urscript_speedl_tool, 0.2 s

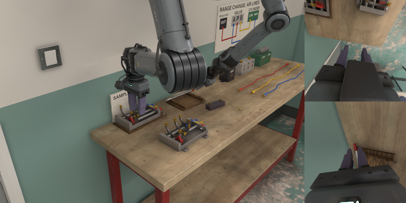R 248 625 1467, -42 75 52, 47 67 -58, 19. L -69 487 927, 0 100 0, 68 0 -73, 42. Base. Camera 692, -1 44 90, 100 3 0

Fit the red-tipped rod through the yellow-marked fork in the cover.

speedl(in_tool([0.002, -0.001, 0.055, 0.00, 0.00, 0.00]), a=5) # right
rq_move(206) # right
speedl(in_tool([0.000, 0.000, 0.000, 0.00, 0.00, 0.00]), a=5) # left
rq_move(141) # left
set_base([0.000, 0.000, 0.00])
